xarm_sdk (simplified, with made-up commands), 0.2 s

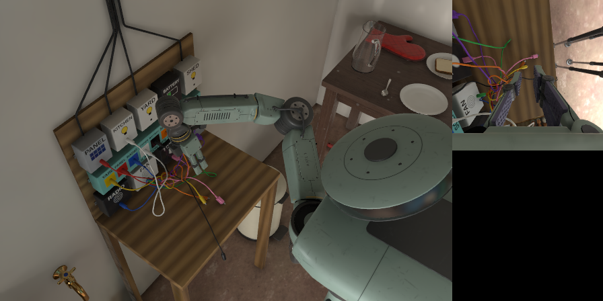R 650 -35 204, -18 -18 -97, -97 19 14, 23. Base. Camera 81 568 1250, 39 -51 -77, -80 -60 0
arm.set_servo_cartesian([649.9, -34.5, 204.4, 171.6, -12.0, -99.4])
arm.set_gripper_position(160)
base.move(0.0, 0.0, 0.0)

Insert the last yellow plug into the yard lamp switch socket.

arm.set_servo_cartesian([628.7, -22.5, 179.1, 168.1, -19.2, -74.8])
arm.set_gripper_position(164)
base.move(0.1, 0.0, 0.0)
